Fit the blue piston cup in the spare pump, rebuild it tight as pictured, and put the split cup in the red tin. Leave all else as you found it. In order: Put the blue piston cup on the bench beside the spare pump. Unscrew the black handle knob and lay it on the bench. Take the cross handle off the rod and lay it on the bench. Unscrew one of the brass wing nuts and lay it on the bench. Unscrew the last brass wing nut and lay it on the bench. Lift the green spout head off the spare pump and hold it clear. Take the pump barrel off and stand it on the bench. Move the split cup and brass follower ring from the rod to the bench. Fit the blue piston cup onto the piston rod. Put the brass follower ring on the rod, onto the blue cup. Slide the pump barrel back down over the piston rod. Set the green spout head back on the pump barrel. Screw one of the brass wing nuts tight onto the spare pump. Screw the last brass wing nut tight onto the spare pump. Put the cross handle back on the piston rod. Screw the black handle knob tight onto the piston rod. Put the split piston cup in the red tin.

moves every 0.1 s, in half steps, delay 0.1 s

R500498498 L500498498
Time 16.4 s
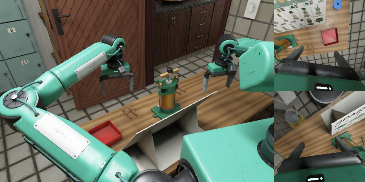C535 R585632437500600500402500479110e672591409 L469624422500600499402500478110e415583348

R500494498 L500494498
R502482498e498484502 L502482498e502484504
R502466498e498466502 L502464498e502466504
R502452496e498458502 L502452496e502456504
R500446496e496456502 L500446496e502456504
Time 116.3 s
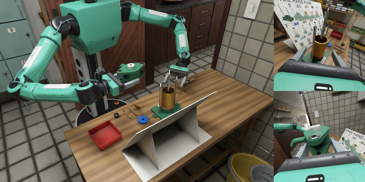C535 R487609433583500555555500417075e355625437 L541656479455534417412500548089e566608613

hold
L489504487
R498494504 L480512469
L471518456
L469518450
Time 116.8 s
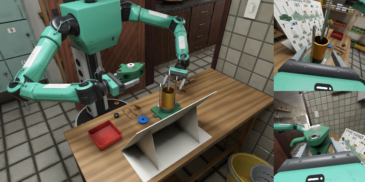C535 R487609433583500555555500417075e355625437 L538658474455534418412500548089e565609609

L471518456
L478514467
L483508475
L487504481
L492502492
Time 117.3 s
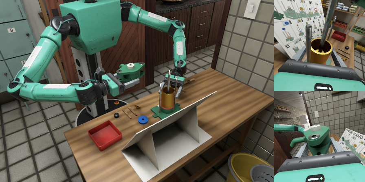C535 R487609433583500555555500417075e355625437 L531663462455534417412500548089e562614596

L498500500
hold
L500496504500500500470
hold
hold
hold
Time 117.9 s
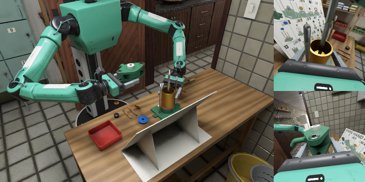C535 R487609433583500555555500417075e355625437 L531663462455534418412500548089e562614596

hold
hold
hold
hold
hold
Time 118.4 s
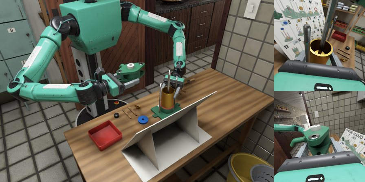C535 R487609433583500555555500417075e355625437 L531663462455534418412500548071e562614596

hold
L500482502
L500468502
L498454502
L496452504
L498452504
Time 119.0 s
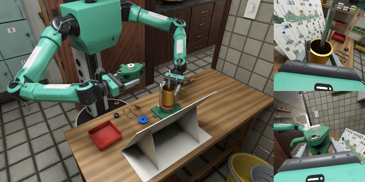C535 R487609432583500555555500417075e355625437 L531658462455535418412500548071e563610596

L500448504
L500438506
L500426504e510446499
L498414504
L498406504
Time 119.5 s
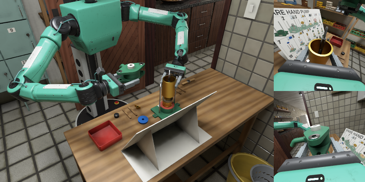C535 R487609433583500555555500417075e355625437 L531643462455535418412500548071e566598596

L498404504
L498406504
L500406504
L500406504
L498406504
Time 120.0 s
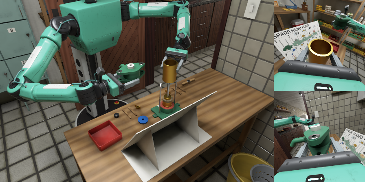C535 R487609433583500555555500417075e355625437 L531618462455535418412500548071e567579598

L500408506e494444500
L509426514
L523446523498498500500
L548468537498494500500
L567486550498492502500
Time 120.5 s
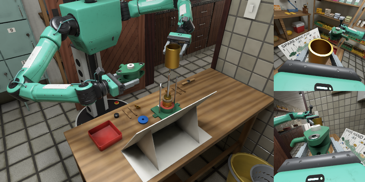C535 R486609432583500555555500417075e355625437 L535600465456535417412500547071e566566601

L578504560498492502500
L578520560498492500500
L565548550498494500500e506544540
L548574537498494500500
L533588524
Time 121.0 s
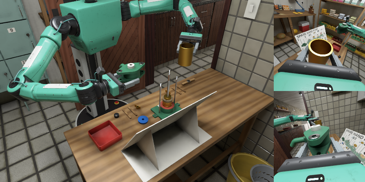C535 R487609433583500555555500417075e355624437 L554608478462534414409500541071e568572617

L521594519
L515598517500498500500
L513598515
L513596515498498500500e496568492
L513596515
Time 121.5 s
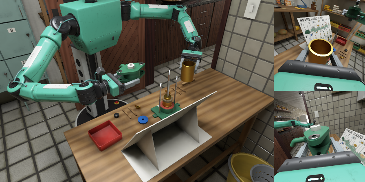C535 R487609433583500555555500417075e355624437 L561636482464535413408500539071e568591620

L515596515500498500500
L513596513500498500500
L511592511
L507584510
L504564508
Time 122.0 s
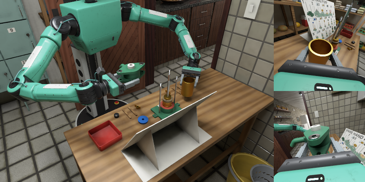C535 R487609433583500555555500417075e355624437 L565665485465535413407500537071e565609619

L498544504
L498526504e493518488
L496516504e495512490
L498504502e497508490
Le500504492
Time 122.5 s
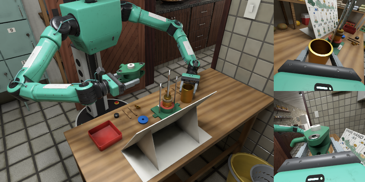C535 R487609433583500555555500417075e355624437 L565675486465534413407500537071e562618616

L498498504500498500500
hold
hold
L498500502500500500519
L498496506
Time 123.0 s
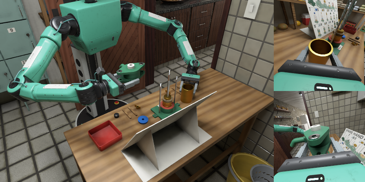C535 R487609433583500555555500417075e355625437 L565675486466534413407500536072e562618617

L508486526
L519478551
L528470576
L531464586500500500484
L520464567498496500500
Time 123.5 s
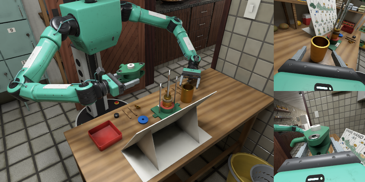C535 R487609433583500555555500417075e355625437 L570671498466535413407500536090e563615626

L502466538494492502500
L478466503490484505500
L459462476486474505500
L440456459482466503500
L429452450480462501500
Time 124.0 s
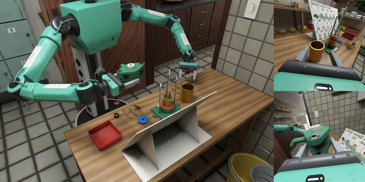C535 R487609433583500555555500417075e355625437 L566661501480526406402500521074e561613639

L425458448488458501500
L425466448500456502500e480566459
L425476448514454503500e494544426
L423492450528454506500
L423504454541454512500
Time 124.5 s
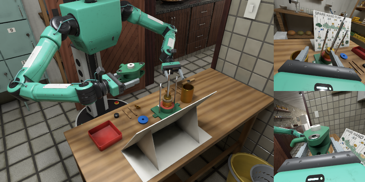C535 R487609433583500555555500417075e355625437 L545652486519527406402499480074e556630631

L423516458549456515500
L434522462547462517500
L448522465539468520500
L471520476525478515500
L493518482512490505500
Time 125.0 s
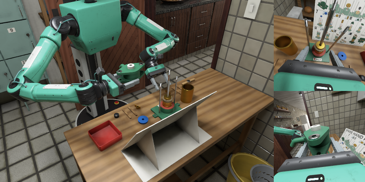C535 R487609432583500555555500417075e355625437 L527657474540564434415499447074e552633592

L504512492
L504504498
L502500502500500500500
hold
hold
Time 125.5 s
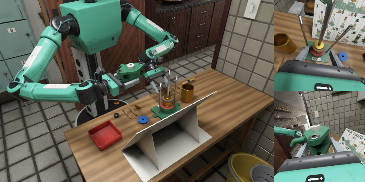C535 R487609433583500555555500417075e355625437 L527660471541567438416500445074e550634586

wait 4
L500496504
hold
hold
hold
L510512491
L519524481
L521528475
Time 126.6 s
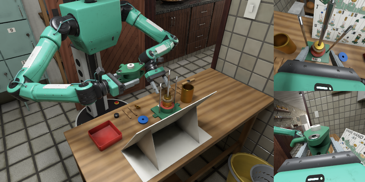C535 R486609433583500555555500417075e355625437 L528661470541567438416500445074e550634586

L519528475
L515524481
L511516487
L506508494
L502500500
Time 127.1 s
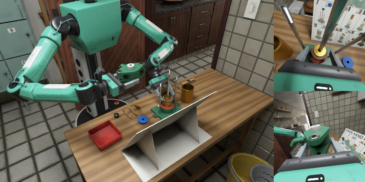C535 R487609433583500555555500417075e355625437 L533668464541567438416500445074e548635583

hold
L500496504500500500472
hold
hold
hold
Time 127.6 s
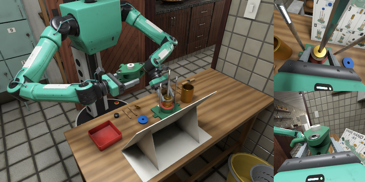C535 R486609433583500555555500417075e355625437 L533669464541567438416500445057e548635583

hold
hold
L498476502
L498454502
L498434502
L500420504
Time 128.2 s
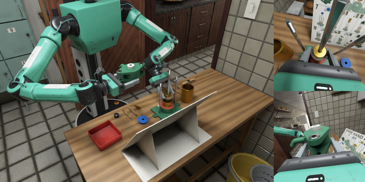C535 R487609433583500555555500417075e355625437 L533663463541567438416500445057e549633582

L500414504
L500414504
L498414504e507470482
L498414504e507470482
L498416504
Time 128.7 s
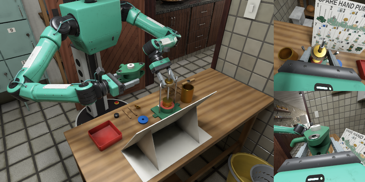C535 R487609433583500555555500417075e355625437 L533640464541567438416500445057e553624578

L500414502
L500414502
L496416506
L489420515498502500500
L479428525498504500500
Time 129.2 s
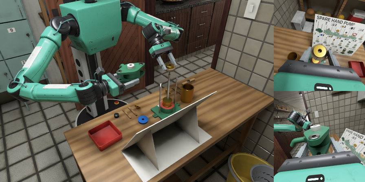C535 R487609433583500555555500417075e355625437 L533617464541567438416500445057e555612573

L474452532500504500500
L468484536500506500500
L468524536500506500500
L470558534500506500500
L472580530500506500500
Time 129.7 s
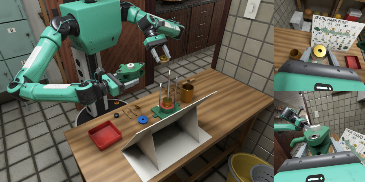C535 R486609433583500555555500417075e355625437 L525614472537567436414500450057e557609575

L476592529500506500500e492562537
L476596527500506500500
L476598527
L477596525498504500500
L477598525500506500500
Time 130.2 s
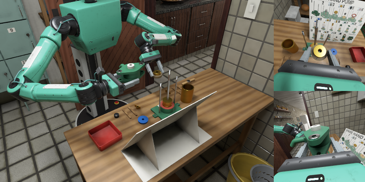C535 R487609433583500555555500417075e355625437 L518640479534567434411500454057e555624585

L478598527500506500500
L476596527
L478596527500504500500
L477596525500506500500
L481592521
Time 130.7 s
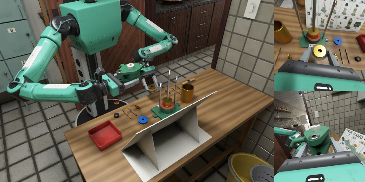C535 R486609433583500555555500417075e355625437 L512668485531567433409500458057e551637595

L485584517
L493566512500502500500
L496546506e485522515
L498532504e486516509
L500520504
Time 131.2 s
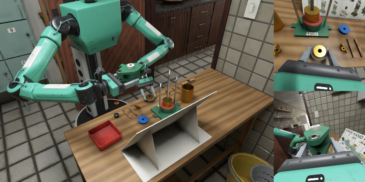C535 R487609433583500555555500417075e355625437 L509687488530567432408500460057e546646602

L500508502
hold
hold
L500500502500500500517
L500496504
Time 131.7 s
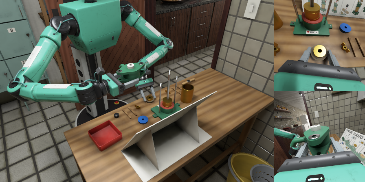C535 R487609433583500555555500417075e355625437 L509689488530567432408500460058e545647602

L497488512
L491476523
L486468533
L484464537
L482464527
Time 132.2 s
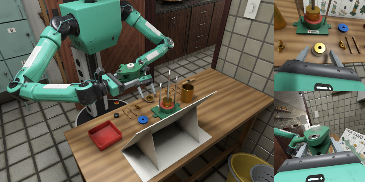C535 R486609433583500555555500417075e355624437 L507684493530567432408500460074e546646604

L480466509500504500500
L481474477500508500500
L483486447500510500500
L479492419500514500500
L478490405500516500500
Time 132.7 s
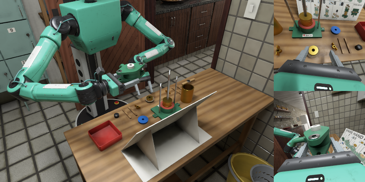C535 R487609433583500555555500417075e355625437 L502678486525567430406500466074e546644599

L476490399498516502500
L476492399498516502500
L481498407500516500500
L485504419500512500500
L493510442498508500500
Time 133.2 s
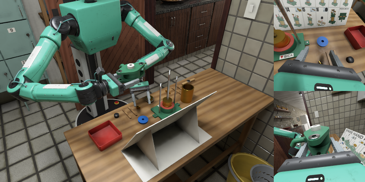C535 R487609433583500555555500417075e355624437 L496677459515567428402500480074e542640577

L498514468
L501508488
L502500500500500500500
L500498504
hold
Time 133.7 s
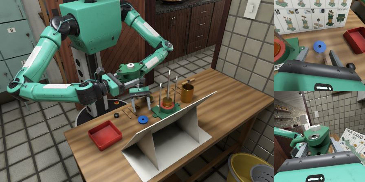C535 R487609433583500555555500417075e355624437 L496680452513567427402500483074e539639571

hold
hold
L501510490
L501524476
L500528472
L502526474
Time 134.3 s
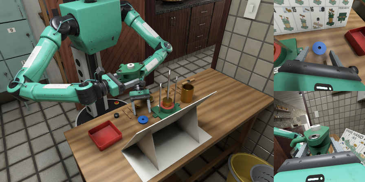C535 R487609433583500555555500417075e355624437 L496684448513567427402500483074e537640569

L503520478
L503514484
L502506494
L500500500
hold
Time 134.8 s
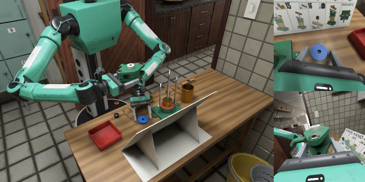C535 R487609433583500555555500417075e355624437 L497688443513567427402500483074e534641565

L500496504500500498472
hold
L500498502
L500498502
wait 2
L500476504
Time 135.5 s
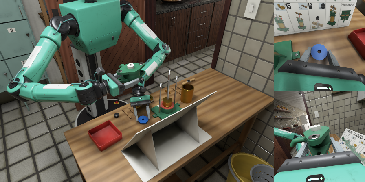C535 R486609433583500555555500417075e355624437 L497688443513567427402501483056e534641565

L502450506e510488499
L507424514498496500500e520478501
L511410523498494500500e528470502
L516402531500492500500e530466506
L520402535500490500500
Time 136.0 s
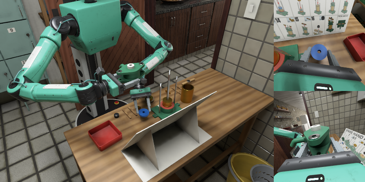C535 R486609433583500555555500417075e355625437 L499674445515567427402500480056e538636566

L522400537500488500500
L522400539500490500500
L522400539500490500500
L522402539500488500500
L522402537500488500500
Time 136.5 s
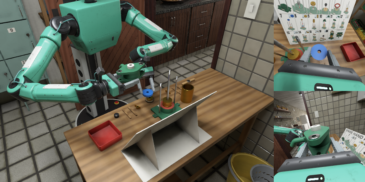C535 R487609433583500555555500417075e355625437 L505647455522567429404500471056e547625568

L522402537500490500500
L522400539500490500500e518458501
L524404539500488500500
L532412532500486500500
L542424526500486500500
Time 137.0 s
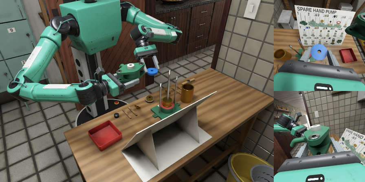C535 R487609433583500555555500417075e355625437 L511620465529567432408500461056e553613569

L555452513500486500500
L566482498500486500500
L569512488500486500500
L567528484498486500500
L545538489498490498500
